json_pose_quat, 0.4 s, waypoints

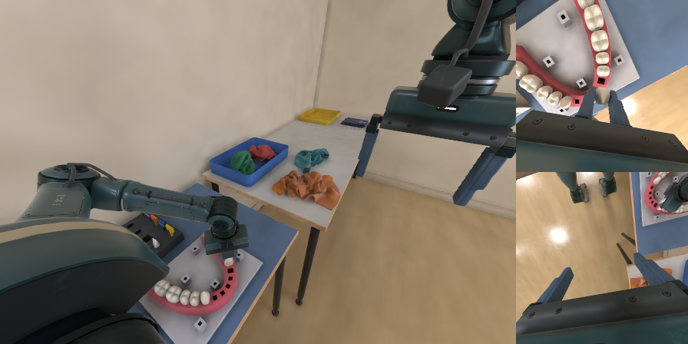R 417 6 493, 0 0 -100, 0 100 0, 110. L 339 326 140, 11 13 -99, 75 -66 -1, 24. Base. Camera 103 52 647, 70 49 -52, 58 -82 0
{"right": {"position": [0.417, 0.006, 0.493], "rotation": [0.000, 0.000, -1.000, 0.000], "gripper": 0.110}, "left": {"position": [0.339, 0.326, 0.140], "rotation": [0.038, -0.908, -0.410, -0.076], "gripper": 0.024}, "base": [0.000, 0.000, 0.000]}

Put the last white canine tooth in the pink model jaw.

{"left": {"position": [0.344, 0.332, 0.105], "gripper": 0.020}}
